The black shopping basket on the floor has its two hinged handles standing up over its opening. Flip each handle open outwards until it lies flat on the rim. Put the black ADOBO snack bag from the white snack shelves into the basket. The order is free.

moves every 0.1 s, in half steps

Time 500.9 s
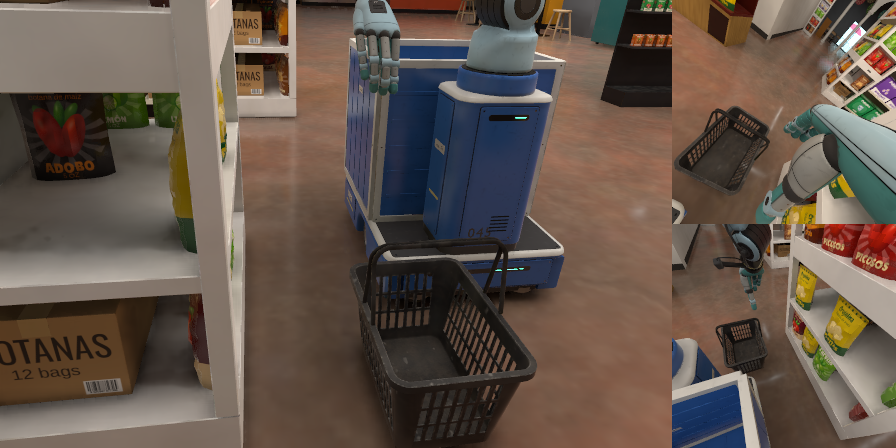C528 R526553516500600500516500401114t518487647i525624648m505625649r485625645l467623622e581411569

hold
R518500492503494498500
R546500480508486498500
R581502468514476496500
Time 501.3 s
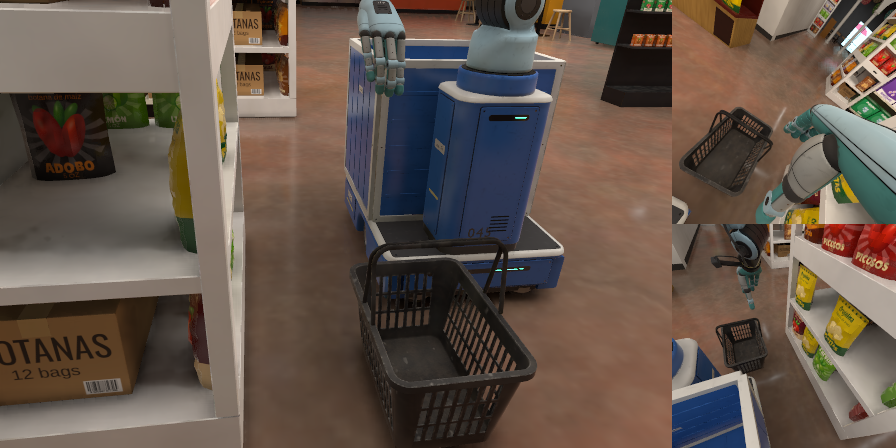C528 R530553514501600502520502402114t518487647i525624648m505625649r485625645l467623622e581410568

R609502456519468496500
R625508449523462496500
R632514445525458495500
R634526444525456495500
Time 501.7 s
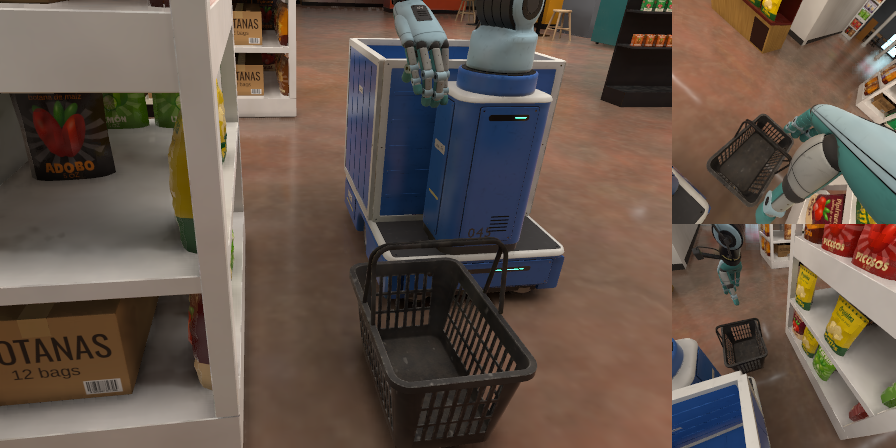C528 R550554507500599516540514409114t518487647i525624648m505625649r485625645l467623622e587408564

R629534444524454498500
R626544446524454498500
R620552447523454500500
R614562449523454500500
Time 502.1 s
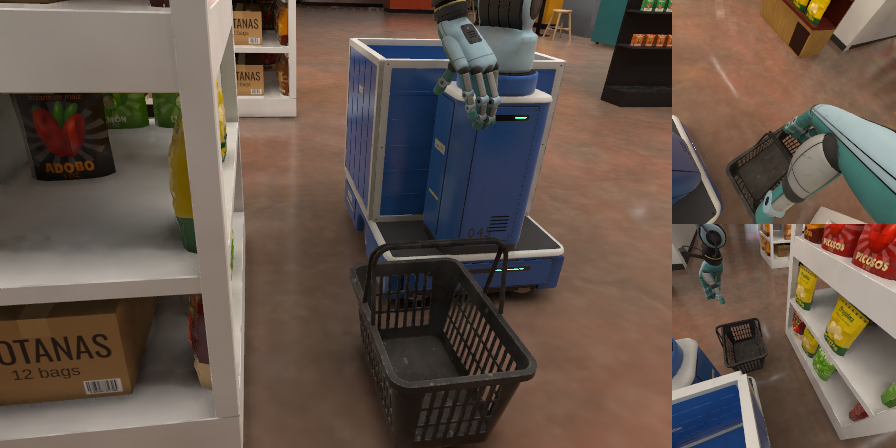C528 R570561499494595529561526425114t518487647i525624648m505625649r485625645l467623622e587409554

R610570451522454501500
R606576455521454504500
R603582462521454504500
R598586467521454504500
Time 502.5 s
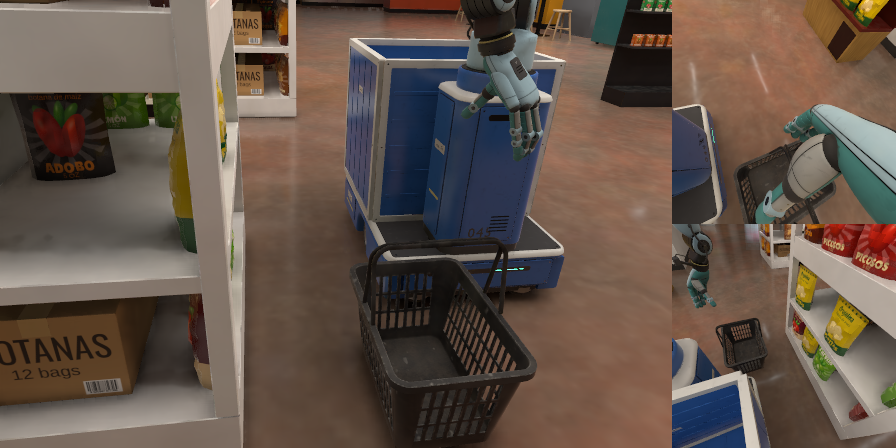C528 R586573492483591538577537448114t518487647i525624648m505625649r485625645l467623622e589415535

R595590473519454505500
R594594478519454505500
R591598485517454506500
R586604490517452506500
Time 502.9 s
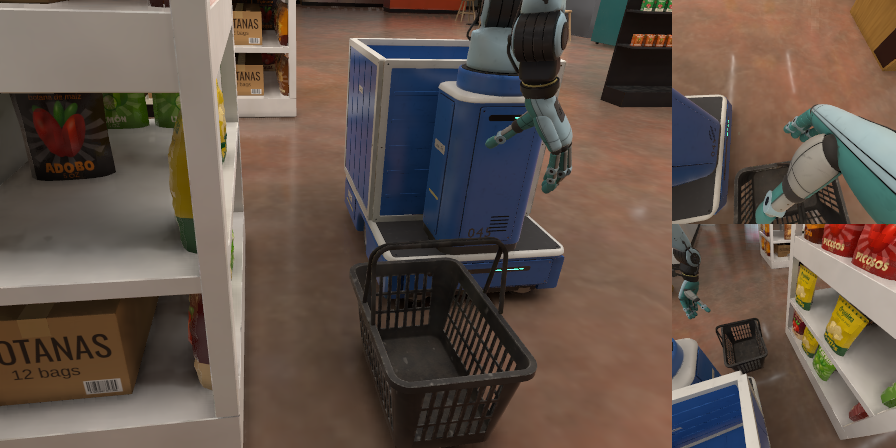C528 R600588489469585542586544474114t518487647i525624648m505625649r485625645l467623622e596426515

R582610494518452508500e573592382
R577618497517452509500e581600384
R570624497512452509500
R563632496509452508500
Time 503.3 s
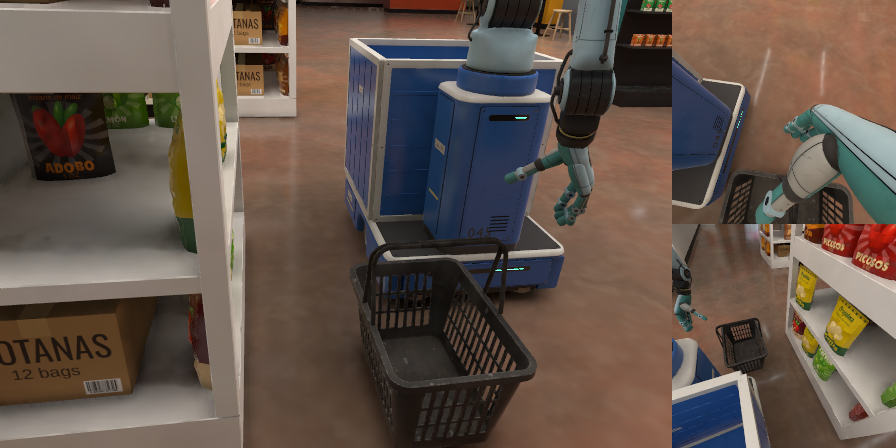C528 R612607488453579539586550502114t518487647i525624648m505625649r485625645l467623622e608442496

R553638495505454509500
R541644495502456508500
R531646494498458508500
R521646493495460507500
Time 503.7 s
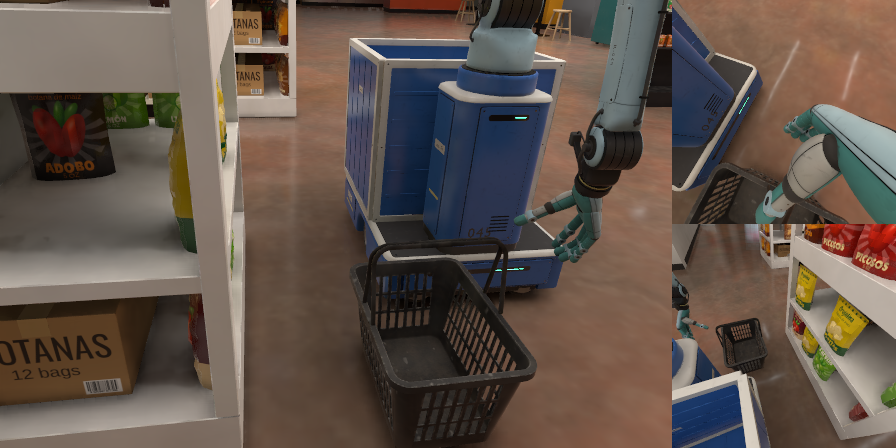C528 R618630487440575528580555524114t518487647i525624648m505625649r485625645l467623622e622463483

R516644491492462507500
R509630492492466507500
R508610493491472505500
R504578495493480504500
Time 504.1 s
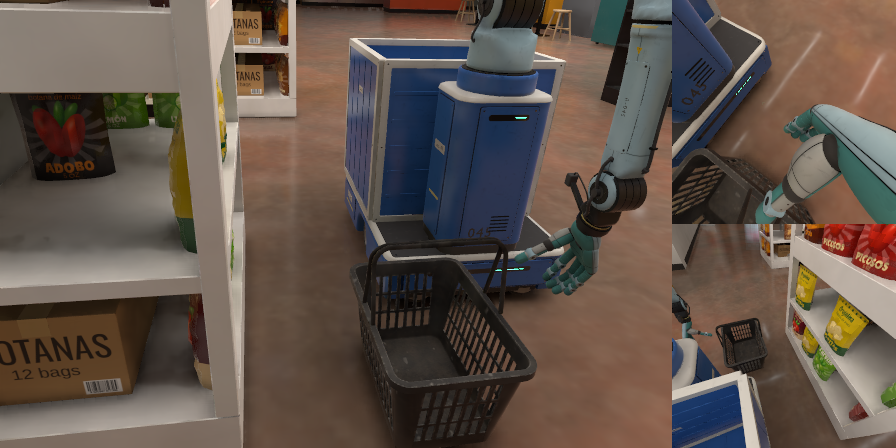C528 R619650485433573514572559536114t518487647i525624648m505625649r485625645l467623622e631482478

R502544496496488500500
R502518499497494499500
hold
R500500500
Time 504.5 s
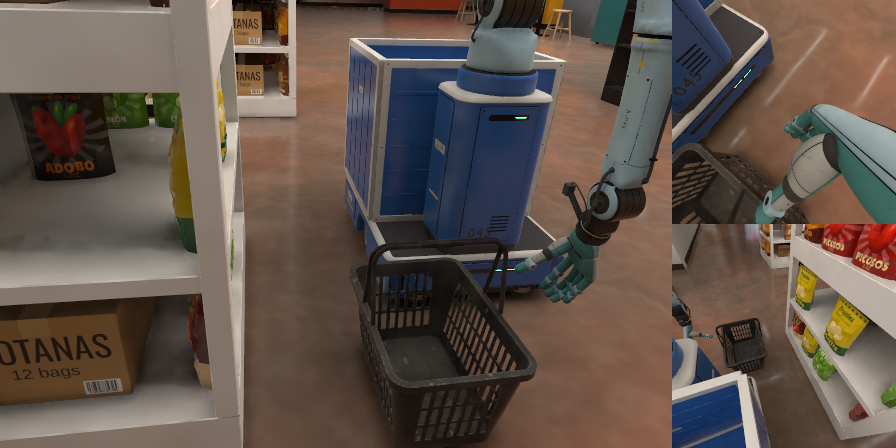C528 R619654484433573510571560538114t518487647i525624648m505625649r485625645l467623622e633487477

hold
R495504499
R474518494
R453534490
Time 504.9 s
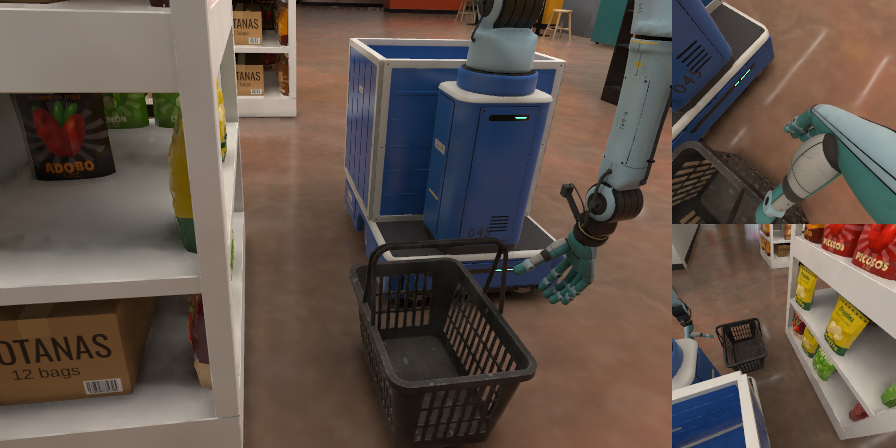C528 R617655484433573510571560538114t518487647i525624648m505625649r485625645l467623622e632488476

R435548487
R427552482
R437540471
R454522460
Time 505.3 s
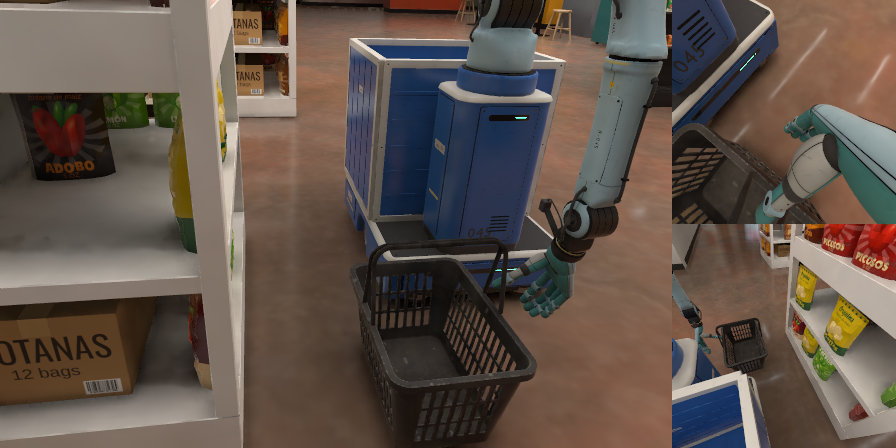C528 R607663480433574511571559538114t518487647i525624648m505625649r485625645l467623622e623496473

R479496439
R497478423
R511478403
R517492398
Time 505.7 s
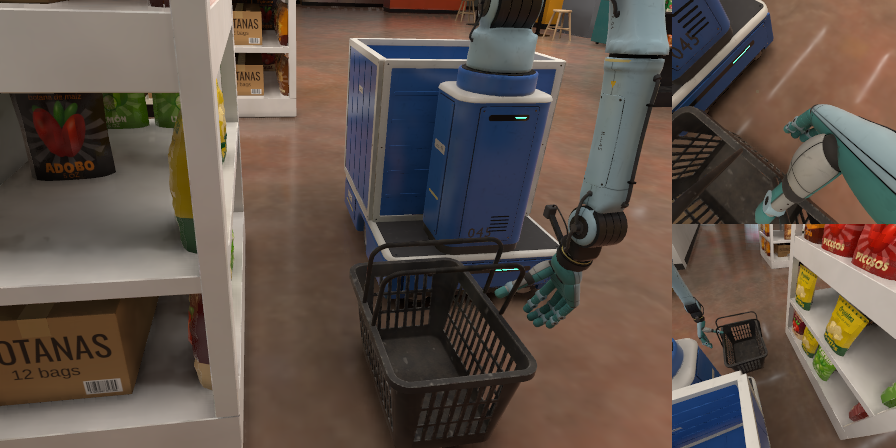C528 R606661468433574510571560538114t518488647i525624648m505625649r485625645l467623622e620496471

R519518397
R517540405
R513558423
R509562444
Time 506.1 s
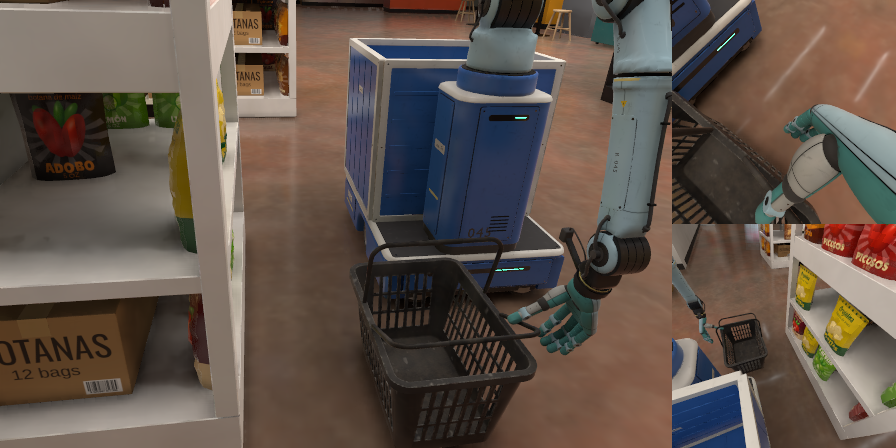C528 R609667453433573511571559538114t518487647i525624648m505625649r485625645l467623622e621504467

R506548474
R499524505
R493486543
R486458580
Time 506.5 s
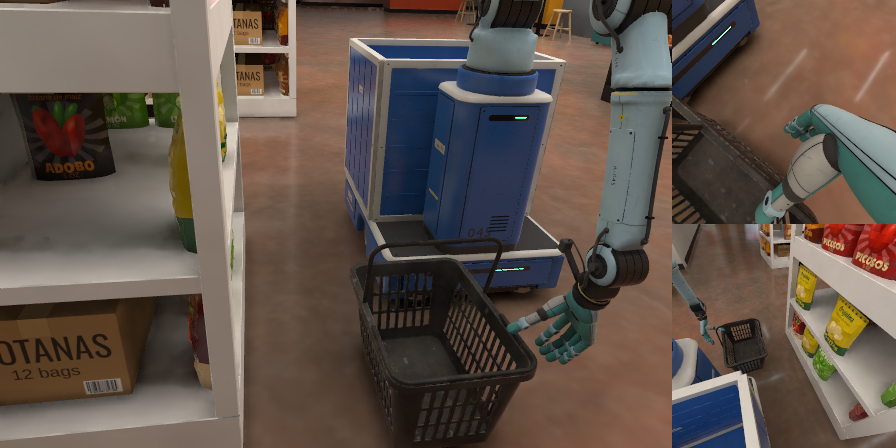C528 R608670455433573510571560538114t518487647i525624648m505625649r485625645l467623622e622509467

R482452609
R478462626
R477476629
R479486620
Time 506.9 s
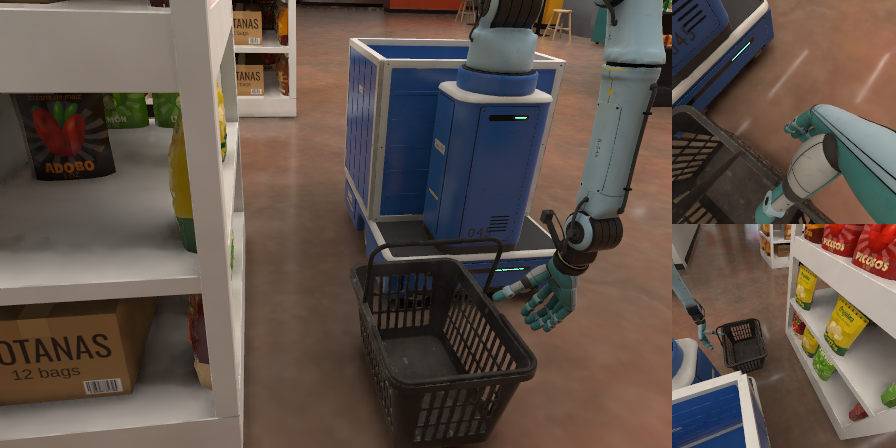C528 R605664474433574510571560537114t518487647i525624648m505625649r485625645l467623622e620499471

R481486608
R484482597
R483478595
R483480600
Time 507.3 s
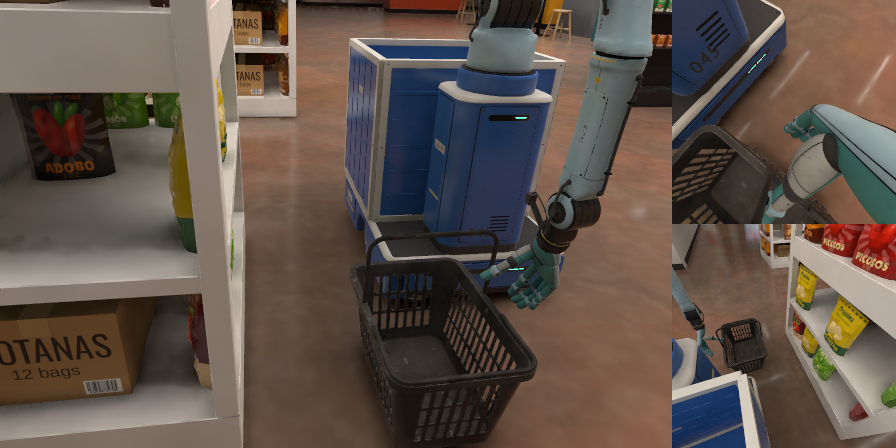C528 R602661490433573510571560538114t517487647i525624648m505625649r485625645l467623622e619494474

R482498605
R482518605
R484544592
R487560577
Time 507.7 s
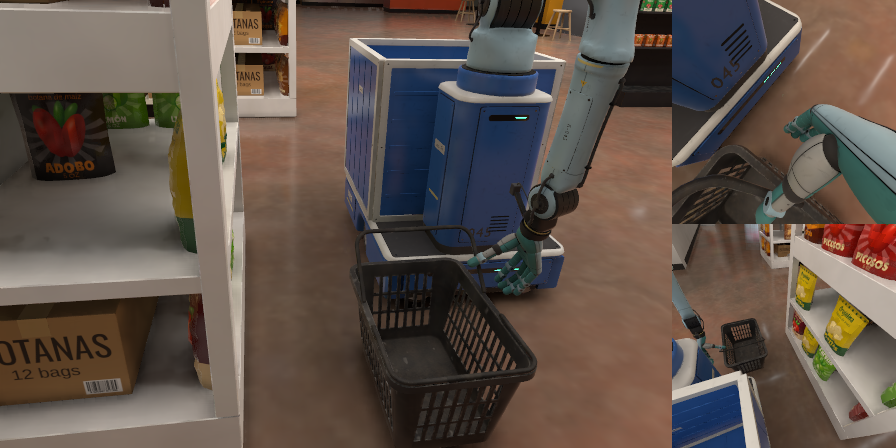C528 R599665506433573510571560538114t518487647i525624648m505625649r485625645l467623622e617496478

R491566556
R493560541
R497542523
hold
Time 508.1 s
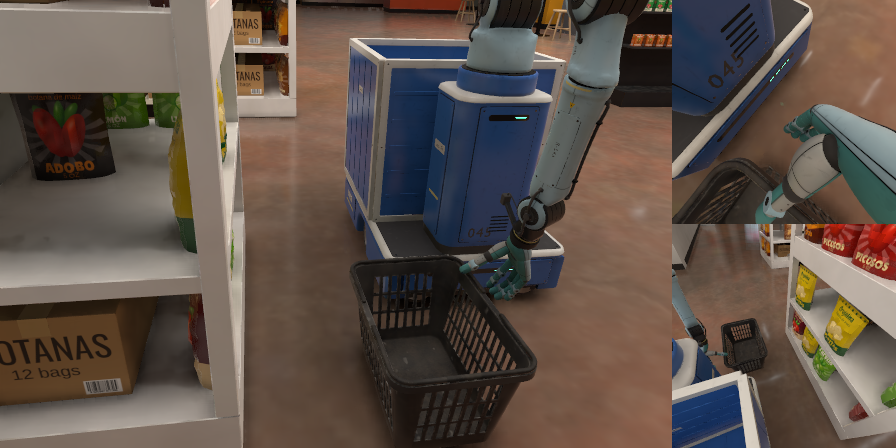C528 R598674512433573510571560538114t518487647i525624648m505625649r485625645l467623622e617506481

hold
hold
hold
R505470501
R506440503501498502500t500502501i500498501m500498500r500498500l500499501
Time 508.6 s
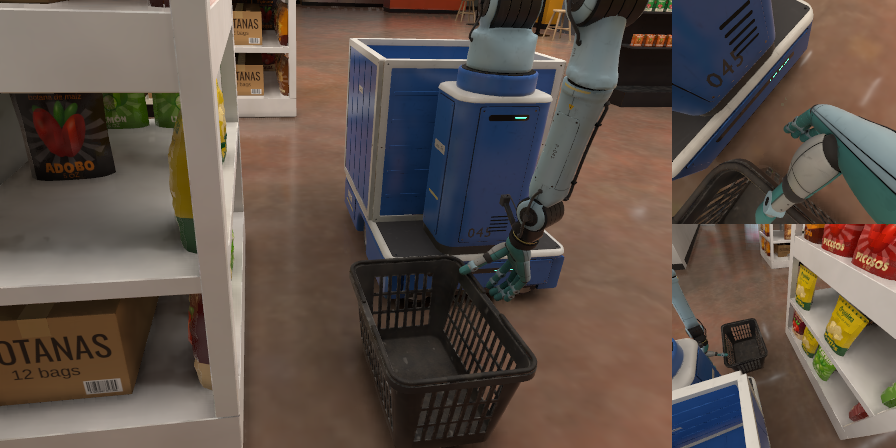C528 R598673512433573510571560538114t518487647i525624648m505625649r485625645l467623622e617506481

R497404502505496504500t500505501i500495501m500495500r500495500l500497502
R479388500508492507500t500504501m500495500
R451386498513490511500t500506500i500495500m500495500r500495500l500497501
R425392494518486515500t500503501i500501500m500499500r500496500l500497502
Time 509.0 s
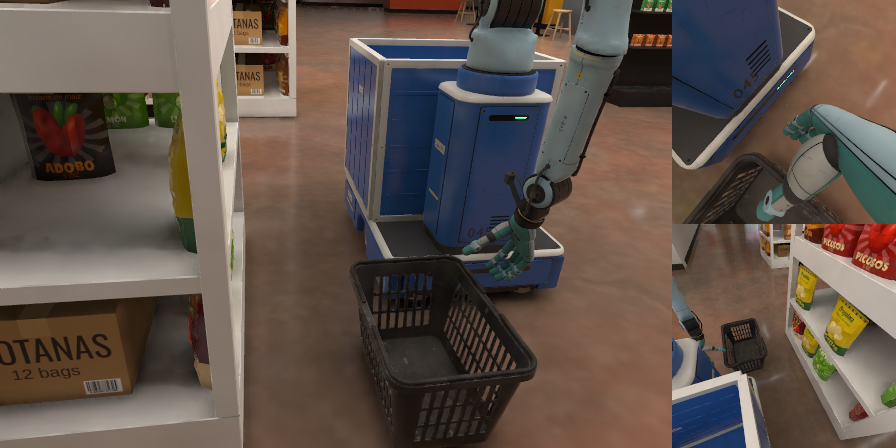C528 R596657513431571510568560542109t518492648i525618650m505619649r485620645l467619625e616491483

R406400494523484519500t500507501i500498500m500499500
R397406493524484521500t500501500m500498500
R394408492524482521500t500504500m500498500
R391410491524482521500t500507501i500497501m500497500
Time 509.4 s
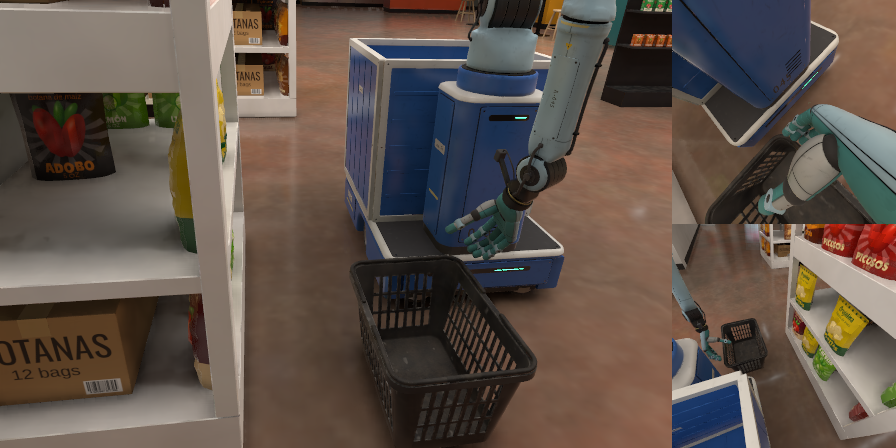C528 R580641512423563511558560555102t518497649i525616650m505617649r485617645l467617626e607480484

R391410491524482521500t500499500i500501500m500499500
R389412492525482523500t500496499i500500499
R388412490525482523500i500501499
R389414492525482523500
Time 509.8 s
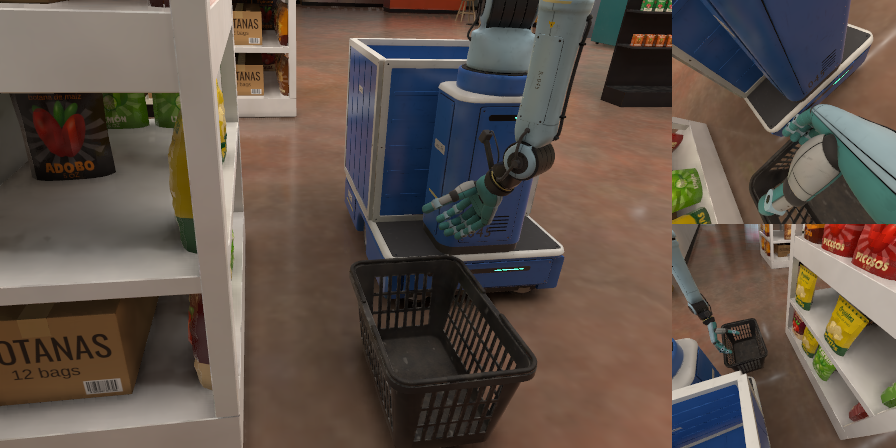C528 R562627510416554510546558568102t518496648i525616649m505616649r485617645l467617626e598472486

R388416493525482523500
R385420492525480523500
R382424492527480524500
R380428493527480524500
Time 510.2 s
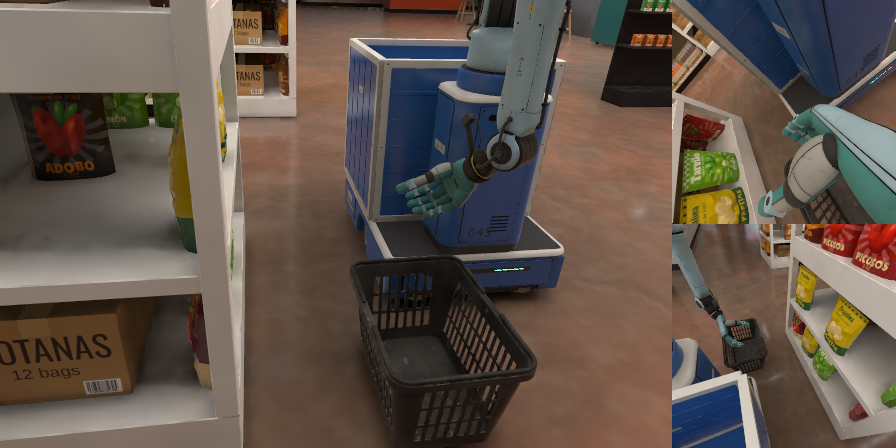C528 R544613509410543508532552579103t518495648i525616649m505616649r485617645l467617626e589468489

R378430492527480524500
R376434493527478524500
R371440493527478524500
R370444494528478525500
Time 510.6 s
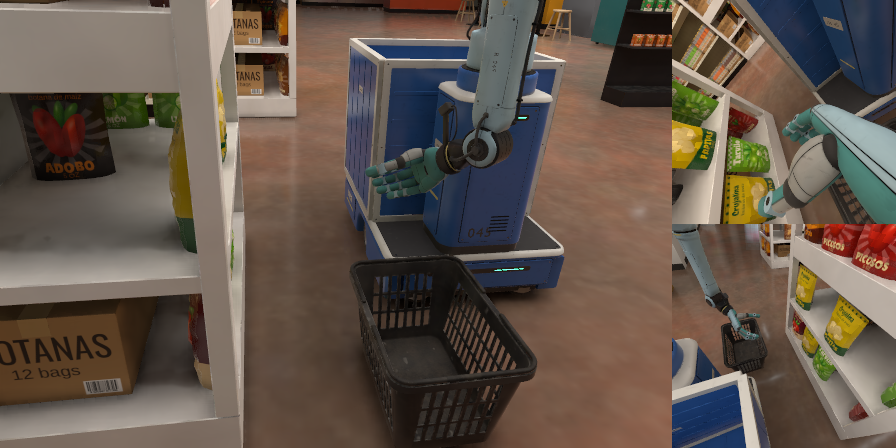C528 R524602508405531503516542589103t518495648i525616649m505616649r485617645l467617626e579467491

R369448492527478526500
R367452493528478525500
R367456493528476525500
R365458494528476525500
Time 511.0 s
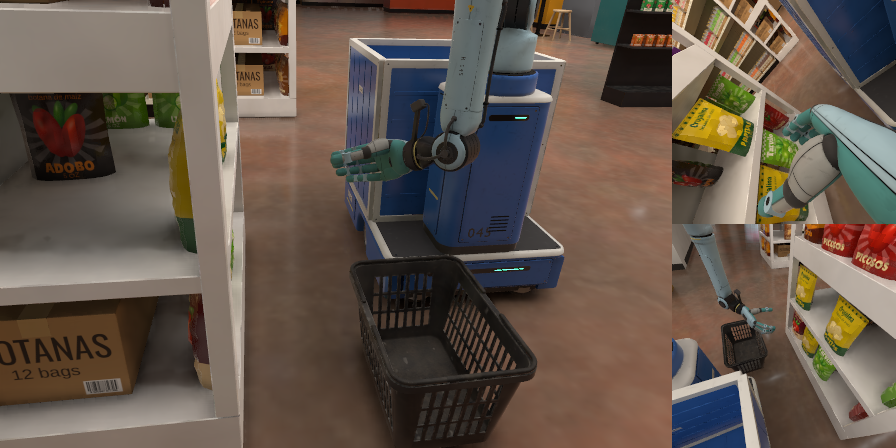C528 R502593506402519495500529596103t518495648i525616649m505616649r485617645l467617626e566470493

R364460495528476525500
R363460494528478525500
R363462494527478524500e412536544
R363464494527480524500
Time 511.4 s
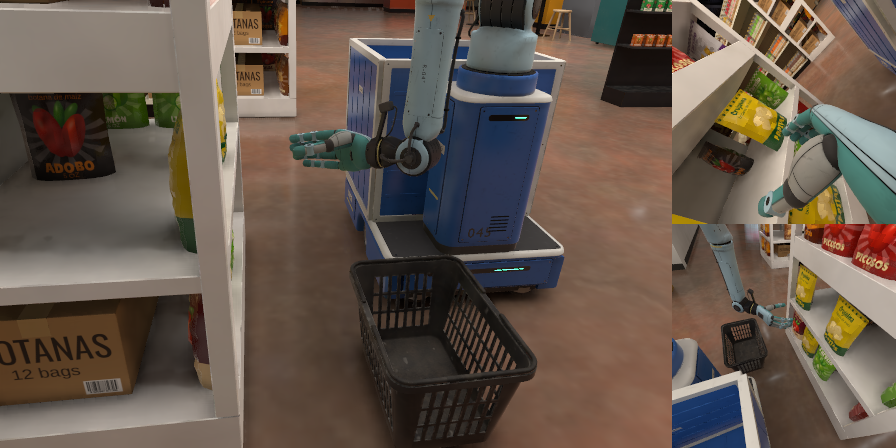C528 R480587504402508484485513598103t518495648i525616649m505616649r485617645l467617626e552475498

R360470493523482519500
R360478488518488515500
R358484485
R358492482
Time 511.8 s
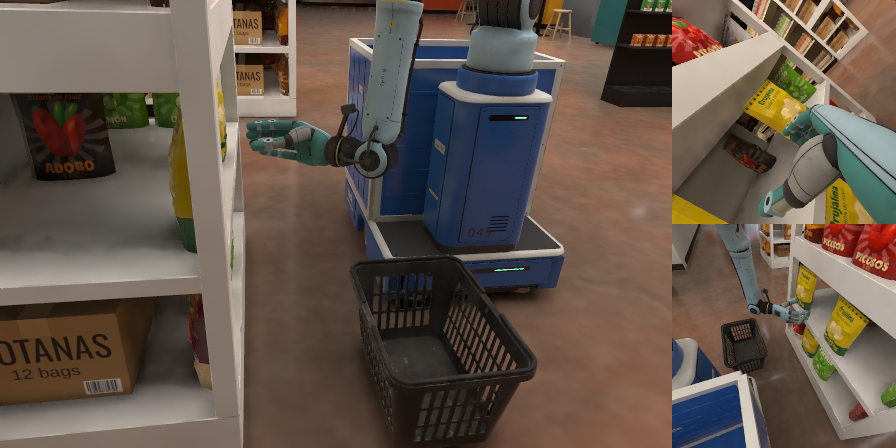C528 R458582502403501477477501597103t518495648i525616649m505616649r485617645l467617626e539480505

R357496483502500503500
R356498486501502502500
R354500491500504500500
R355500496
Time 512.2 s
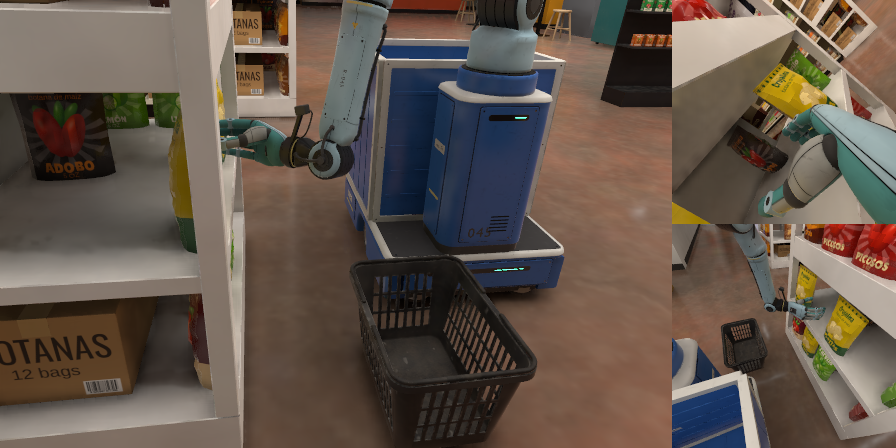C528 R435581499402500478478500598103t518495648i525616649m505616649r485617645l467617626e528485509

R355500505500504500500
R357500513502504499500
R362500524502504499500
R368500535502504499500
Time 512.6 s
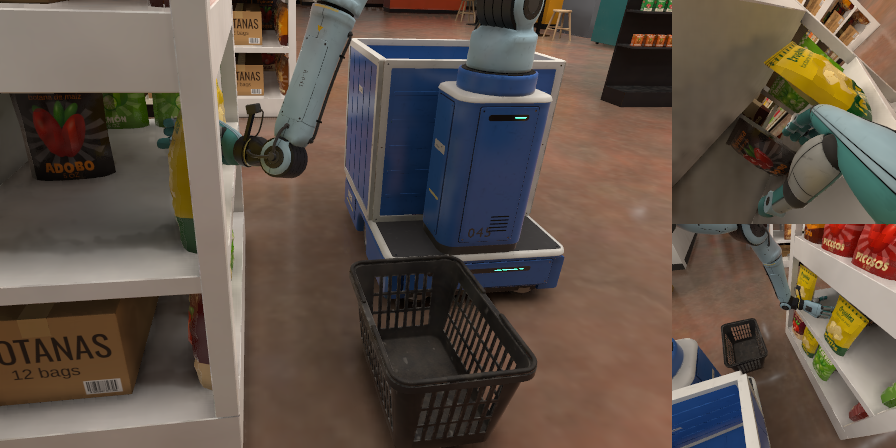C528 R412581500402500480480500598103t518495648i525616649m505616649r485617645l467617626e518492514

R388500541500504500500
R412500539499504498500
R445500529
R471500517
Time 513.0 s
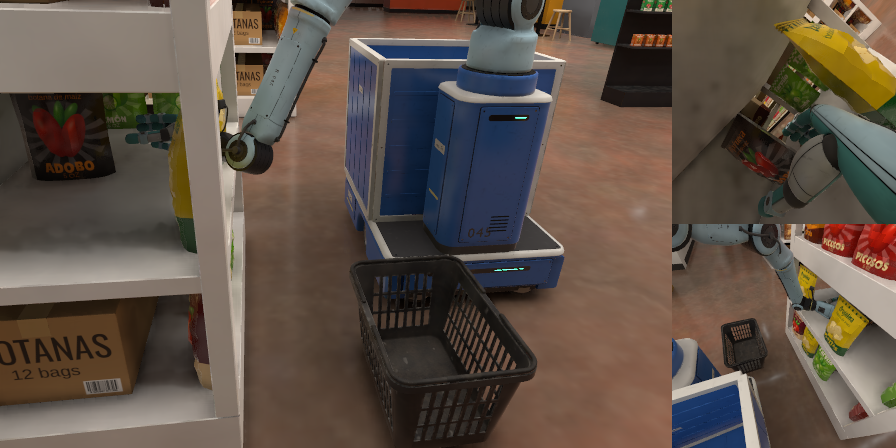C528 R397581506402500482482500598103t518495648i525616649m505616649r485617645l467617626e512497519

hold
hold
hold
hold
R483500519500502500500
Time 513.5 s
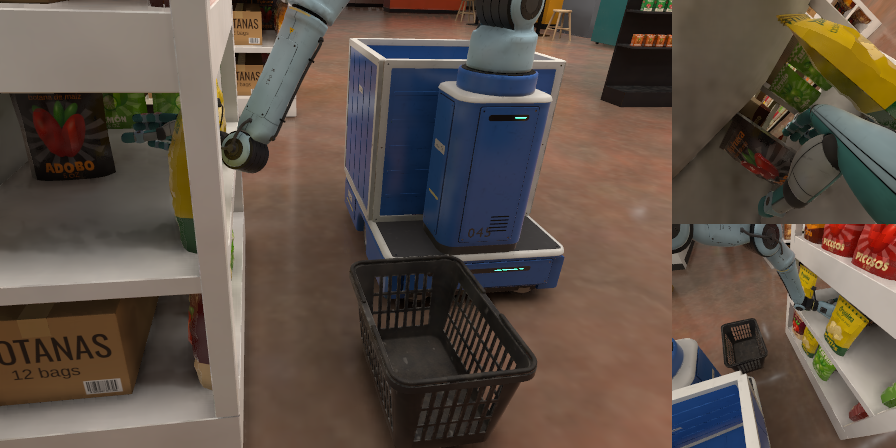C528 R395582507402500482482500598103t518495648i525616649m505616649r485617645l467617626e511497520

R465500539500504500500
R441500557
R426500561500504500500
R414500554500504500500
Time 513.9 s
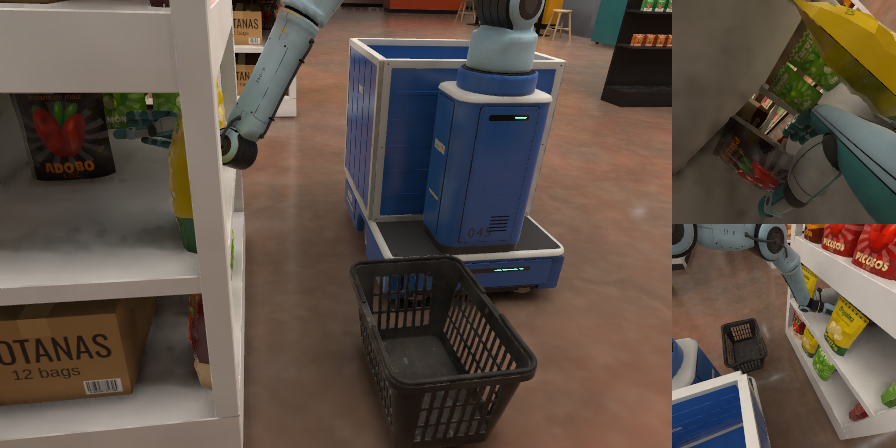C528 R388582514401500484484500599103t518495648i525616649m505616649r485617645l467617626e507500525

R408500544
R409500527
R416498511t500502500i500498500m500498500r500498500l500501499
R426498499t500506500i500494500m500495500r500495500l500499501
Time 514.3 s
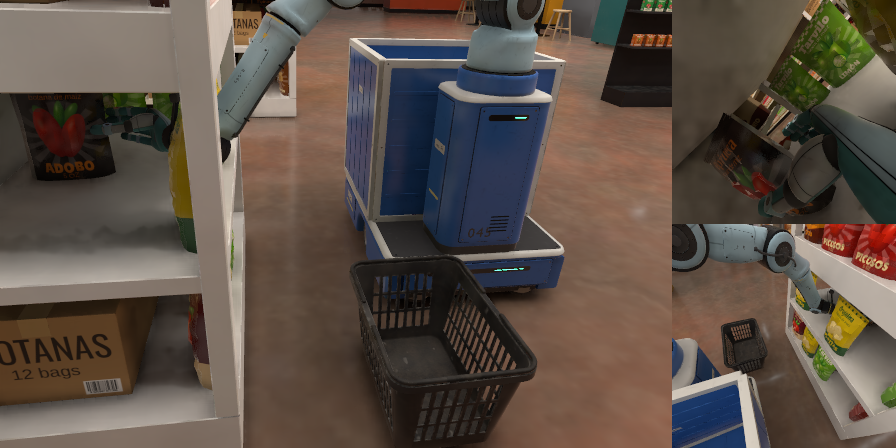C528 R373582520401500486486500599103t518496648i525616649m505616649r485617645l467617626e502507529

R433498492t500509500i500491500m500491500r500492500l500496502
R440498488t500505500i500495500m500495500r500495500l501494503
R447500489t500505500i500495500m500495500r500495500
R464500493t500502500i500499500m500499500r500495500l501494502
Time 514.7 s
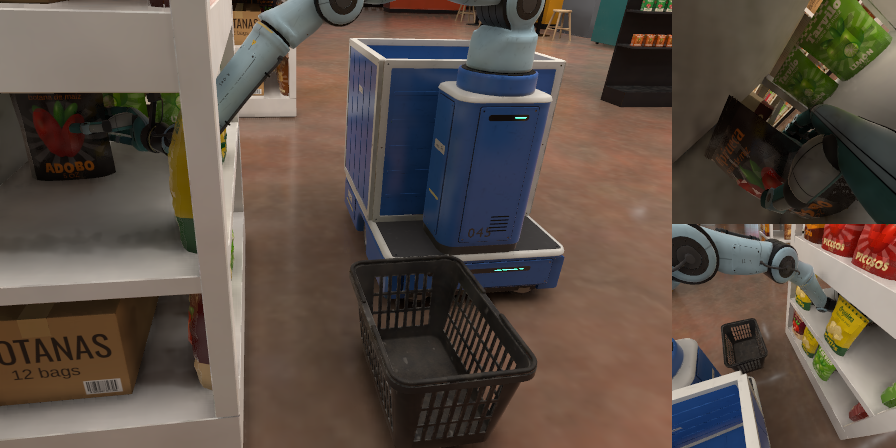C528 R363582518401500486486500599087t518503648i525608649m505608649r485609645l467612628e499515530

Rt500506500i500497500m500498500
Rt500502500i500498500m500498500r500498500l500499501
Rt500503500m500499500r500496500l500498501
Rt500507500i500495500m500497500r500494500l500494501
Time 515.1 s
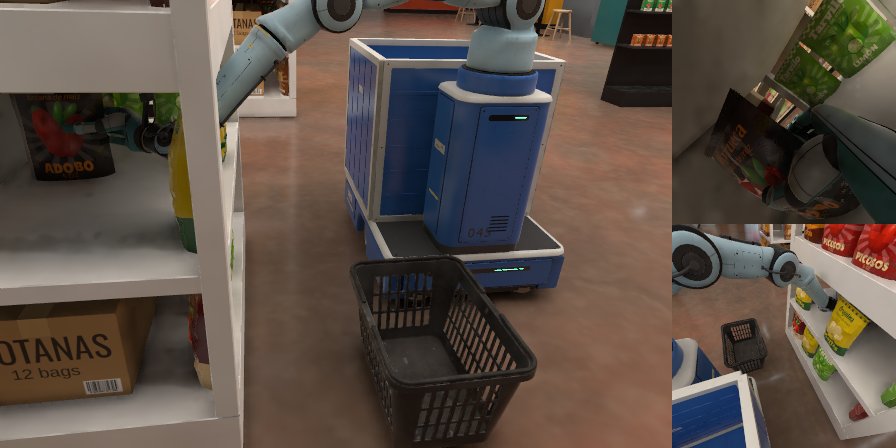C528 R360582518401500486486500599080t518507648i525605649m505606649r485605645l467609629e498517530

Rt500503500i500497500r500497500l500495501
Rt500499500i500495500m500495500l500496500
Ri500495500m500495500l500503500
Ri500495500m500495500
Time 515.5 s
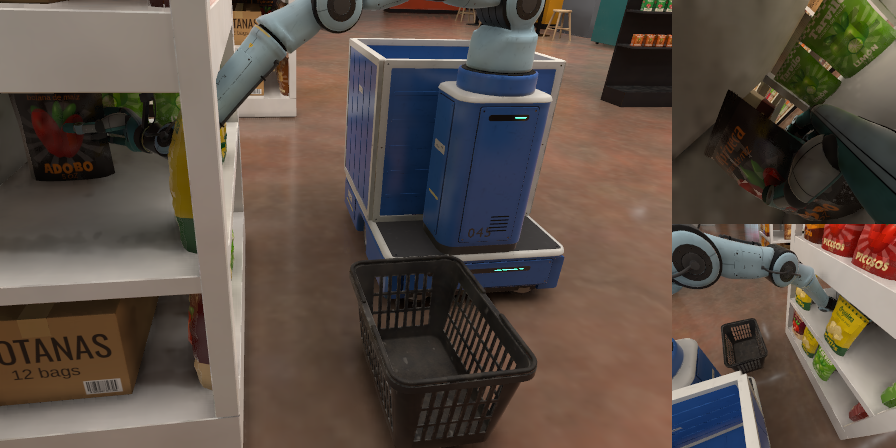C528 R360582518401500486486500599075t518508648i525599649m505601649r485602645l468604630e498517530

Ri500495500m500495500
Ri501500500m500499500l500501500
Rt500507500i500499500
Rt500513500i500497500m500499500r500499500
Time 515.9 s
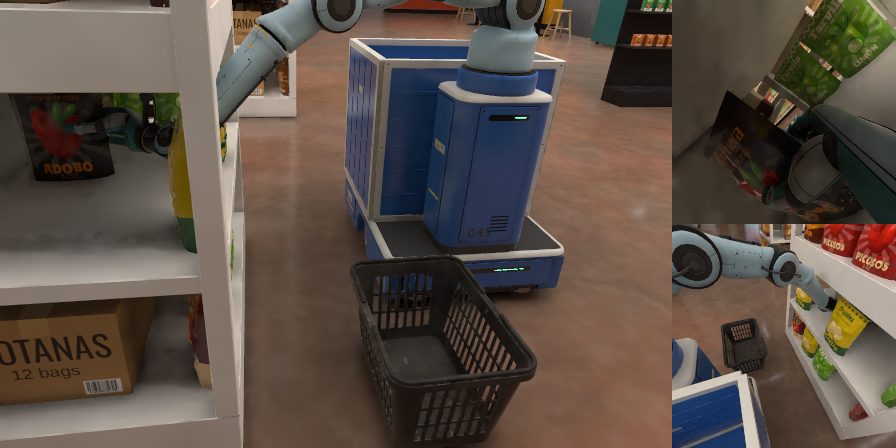C528 R360582518401500486486500599073t518507648i525597649m505599649r485602645l468607630e498517530

Rt500516500i500493500m500497500r500498500l500499500
Rt500513499m500496499
Rt500513499i500491499m500494499r500498500
Ri499490499m500493499r500498500l500499500
Rt500513499r500498500
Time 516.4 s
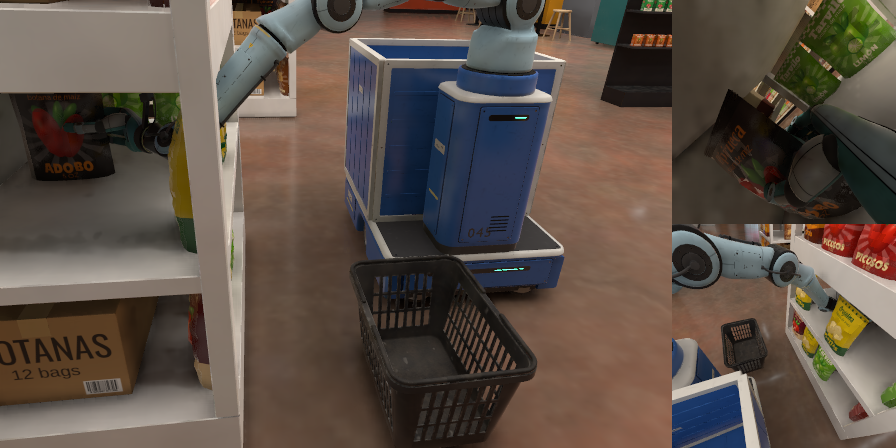C528 R360582518401500486486500599066t518513648i525595649m505597649r485600645l468605630e498517530

Rr500498500
hold
R505492497
R516480491500496500500t501514499i500491499m500494499r500498500l500499500
R534474483500492500500
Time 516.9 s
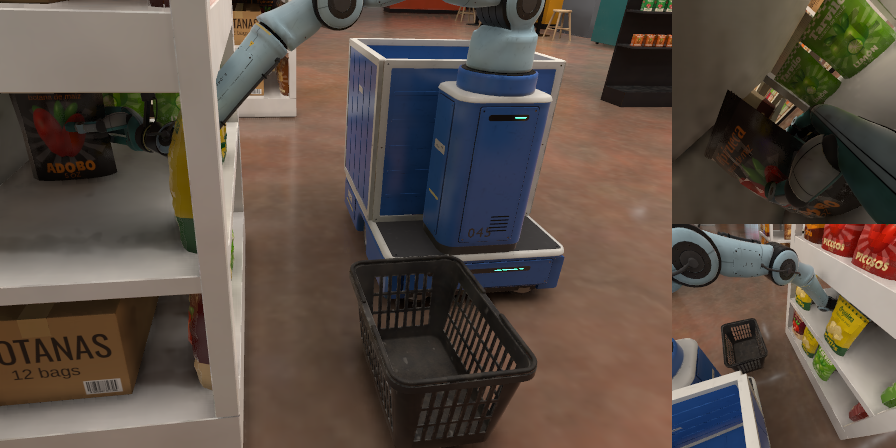C528 R362581517401500485485500599063t517514648i525593649m505596649r485598645l468604630e499516530

R554476474500486500500
R572486468500482500500
R581492465500480500500
R587494464500480500500i500492499r500498500l500499500
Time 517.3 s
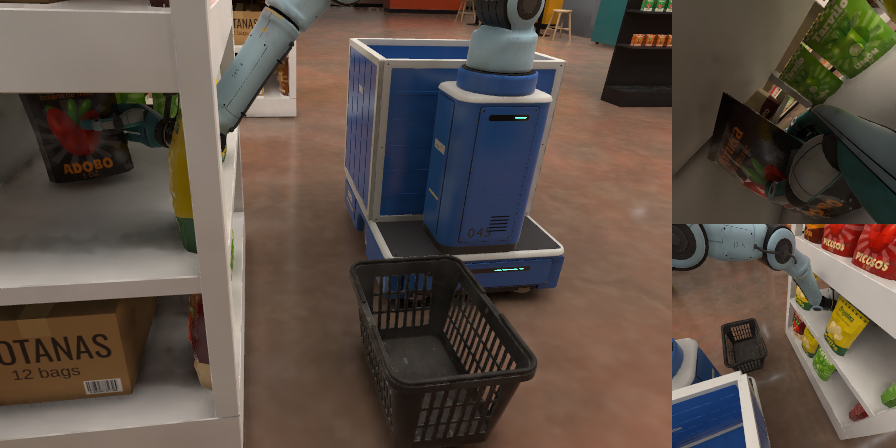C528 R373578512403501475475500597061t517515648i525592649m505595649r485597645l468604630e502504529

R595496461500482500500
R607498462501482502500
R618498460499482503500
R629500463498484501500
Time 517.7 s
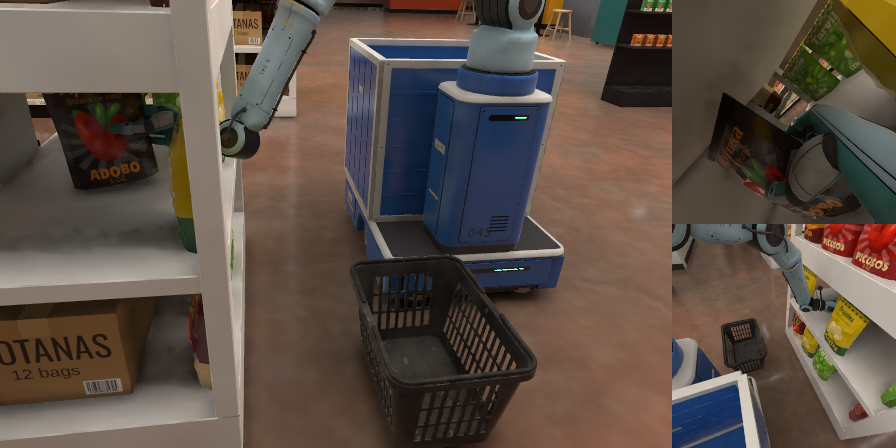C528 R390578505406500466466500594061t517515648i525592649m505594648r485596645l468603630e508494526

R633498467498488501500
R639498473
R641498481
R643500487
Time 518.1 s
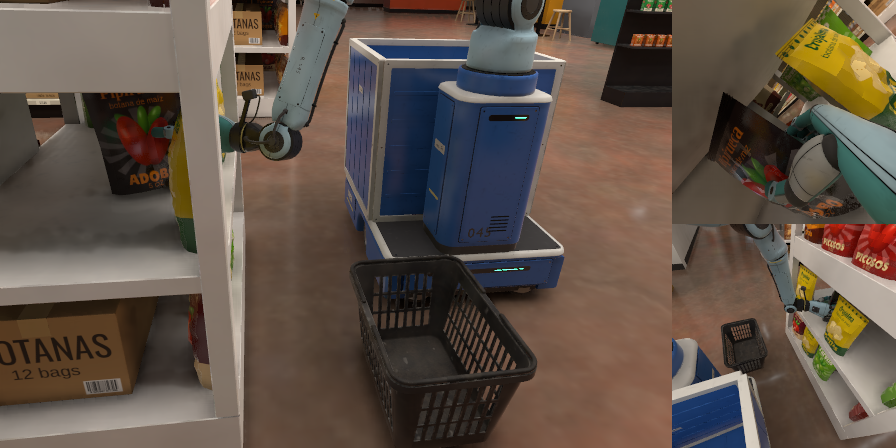C528 R413578501407500462462500593061t517515648i525592649m505594648r485596645l468603630e517485521

R641500497501502502500e562468471
R641500504501504502500
R640498512500506500500
R642500518500508500500
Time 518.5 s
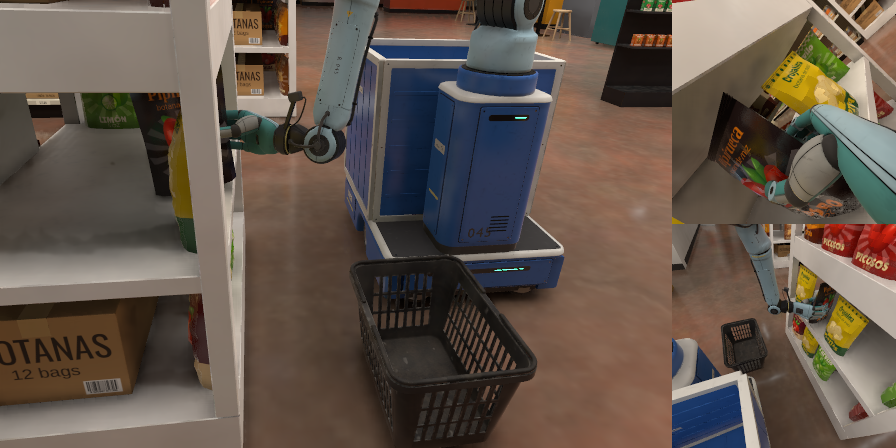C528 R435578502407501464464500593061t517515648i525592649m505594648r485596645l468603630e526480517

R639498526498508501500
R638500531499508503500
R637498537499508503500
R636500540501508502500t503513499r500498500l499499500
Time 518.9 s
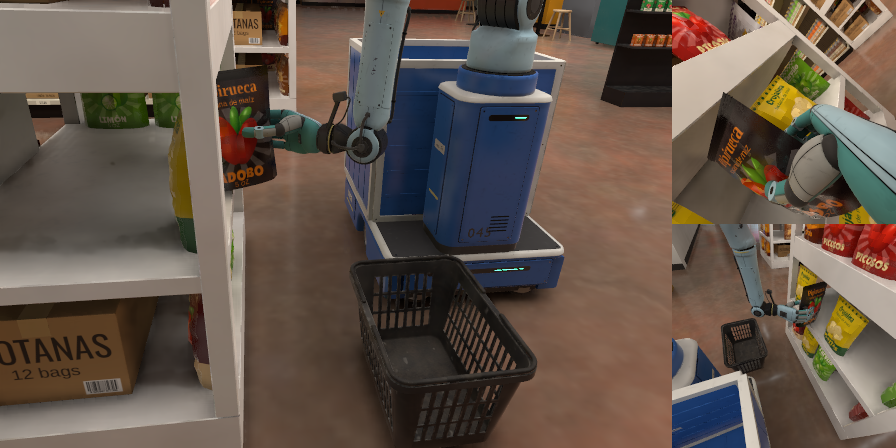C528 R458578507405500468468500595061t517515648i525592649m505594648r485596645l468603630e536476512

R636498544501508502500
R634504541497510499500
R633512530490512494500
R622528508481514488500
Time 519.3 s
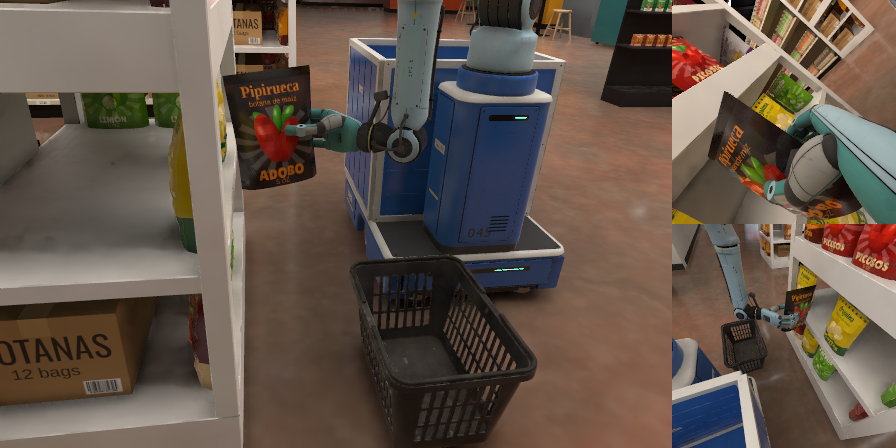C528 R479579514404502472473503596061t519515648i525592649m505594648r485595645l467602630e547473507

R607542482471516482500
R592552463466518478500
R583556452463520475500
R580558447462522474500t500513499m500497500l500499500
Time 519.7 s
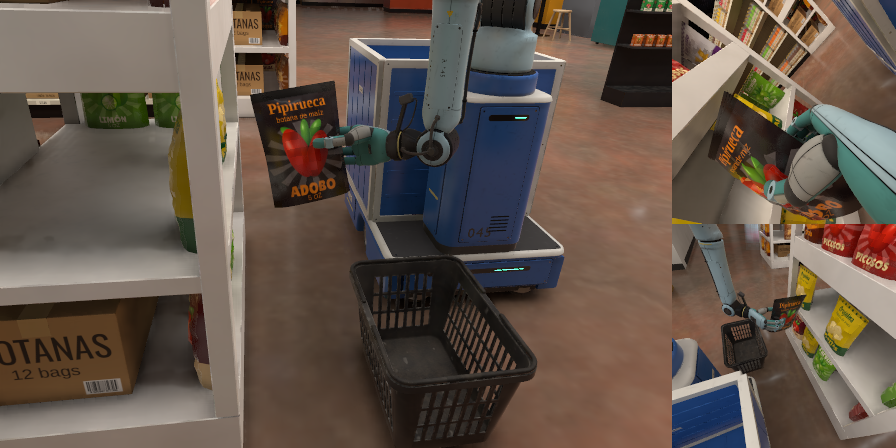C528 R495587509402509481484523596061t519515648i525592649m505594648r485595645l467602630e560471499

R579560445459522473500
R579560445458520471500
R579560445460520470500
R579560445460520470500
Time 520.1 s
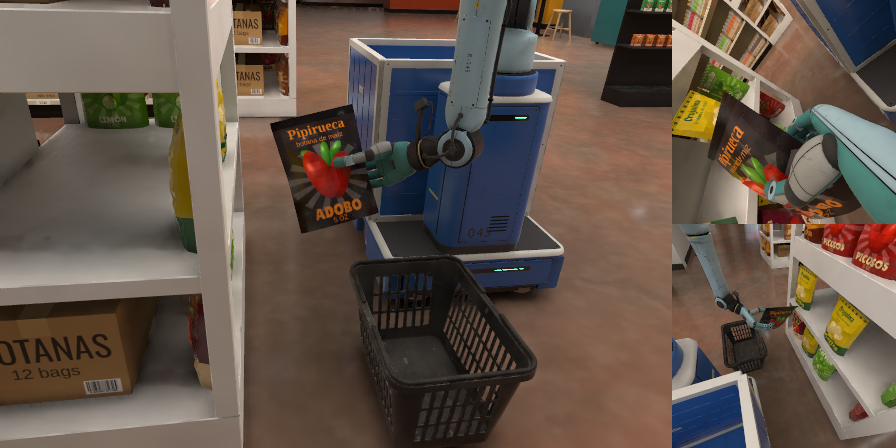C528 R507597502403521489500545589061t518515648i525592649m505594649r485596645l467601630e570469494

R579560445460520470500
R578560446458520471500
R578560446460520470500
R578560446460520470500
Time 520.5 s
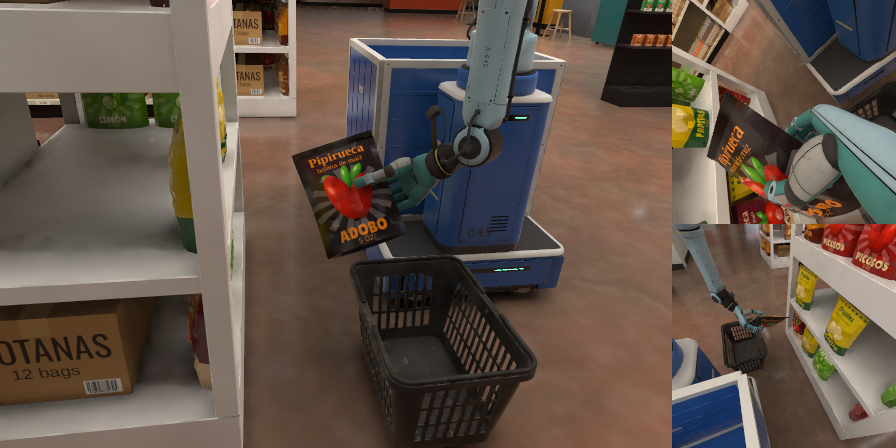C528 R520607494406533494517562576060t518515648i525592649m505594649r485596645l467601630e577466492

R578560446460520470500
R578560446458520471500
R578560446458520471500
R577558449458520471500
